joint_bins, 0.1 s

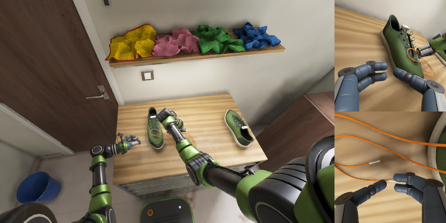R joints -18 20 67 -37 -102 -62, 563 -138 909, 7 -1 -100, 19 98 0, 13, tips 0 -15 130, 12 14 131, -12 14 131. L joints 15 -1 79 82 -93 27, 532 121 963, 61 -62 -50, -46 -79 41, 10, tips 0 14 130, 12 -13 130, -12 -13 130. Torso joints 790. Base. Camera 107 -10 1787, 59 -9 -80, -15 -99 0

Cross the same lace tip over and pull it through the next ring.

132 119 142 143 123 157 26 128 128 128 128 128 128 128 128 128 128 128 128 128 128 128 20 128 128 128 128 128 128 128 128 128 128 128 128 128
